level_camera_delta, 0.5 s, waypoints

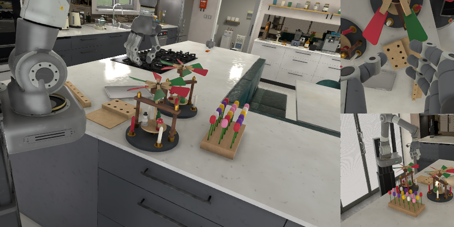R -85 246 1037, 0 100 0, -82 0 -57, 38, tips 0 -32 176, 30 30 178, 0 29 178, -30 30 178. Base. Camera 569, 6 43 90, 99 -14 0

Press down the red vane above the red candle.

R560511440500500500501t500499499i500500500m500501500r500500500 B500500500
